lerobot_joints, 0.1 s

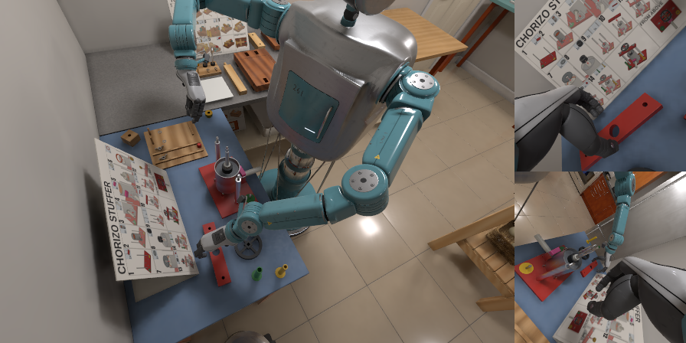R joints 102 76 -100 127 93 -43 -34, 427 -232 270, 32 -3 -95, 24 97 5, 12, tips 15 28 124, 16 67 125, 6 44 74. L joints 83 18 -115 63 62 -28 45, 611 91 57, 0 0 -100, -91 42 0, 60, tips 15 -10 124, 21 -84 125, 4 -84 125. Torso joints 348. Base. Camera 730 286 840, -45 -33 -83, -70 71 10
{"right_j1.pos": 101.8, "right_j2.pos": 76.2, "right_j3.pos": -99.9, "right_j4.pos": 126.7, "right_j5.pos": 93.2, "right_j6.pos": -42.7, "right_j7.pos": -33.5, "right_grip.pos": 13, "right_thumb_x.pos": 15.0, "right_thumb_y.pos": 27.9, "right_thumb_z.pos": 124.1, "right_index_x.pos": 15.6, "right_index_y.pos": 66.6, "right_index_z.pos": 125.2, "right_middle_x.pos": 6.5, "right_middle_y.pos": 43.7, "right_middle_z.pos": 74.1, "left_j1.pos": 83.0, "left_j2.pos": 17.8, "left_j3.pos": -114.6, "left_j4.pos": 63.3, "left_j5.pos": 61.8, "left_j6.pos": -27.8, "left_j7.pos": 45.4, "left_grip.pos": 62, "left_thumb_x.pos": 14.7, "left_thumb_y.pos": -9.5, "left_thumb_z.pos": 124.0, "left_index_x.pos": 20.8, "left_index_y.pos": -83.9, "left_index_z.pos": 125.0, "left_middle_x.pos": 3.8, "left_middle_y.pos": -84.1, "left_middle_z.pos": 125.2, "t1.pos": 348.3, "forward.pos": 0.0, "left.pos": 0.0, "turn_left.pos": 0.0}

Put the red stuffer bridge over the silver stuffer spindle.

{"right_j1.pos": 103.2, "right_j2.pos": 78.6, "right_j3.pos": -98.5, "right_j4.pos": 125.5, "right_j5.pos": 88.8, "right_j6.pos": -46.6, "right_j7.pos": -16.0, "right_grip.pos": 12, "right_thumb_x.pos": 14.8, "right_thumb_y.pos": 28.2, "right_thumb_z.pos": 124.1, "right_index_x.pos": 15.5, "right_index_y.pos": 66.4, "right_index_z.pos": 125.1, "right_middle_x.pos": 6.4, "right_middle_y.pos": 43.4, "right_middle_z.pos": 73.8, "left_j1.pos": 83.0, "left_j2.pos": 17.8, "left_j3.pos": -114.5, "left_j4.pos": 63.2, "left_j5.pos": 61.9, "left_j6.pos": -27.7, "left_j7.pos": 45.2, "left_grip.pos": 62, "left_thumb_x.pos": 14.8, "left_thumb_y.pos": -9.7, "left_thumb_z.pos": 124.0, "left_index_x.pos": 20.7, "left_index_y.pos": -84.1, "left_index_z.pos": 125.0, "left_middle_x.pos": 3.9, "left_middle_y.pos": -84.3, "left_middle_z.pos": 125.1, "t1.pos": 348.3, "forward.pos": 0.1, "left.pos": 0.2, "turn_left.pos": 0.0}
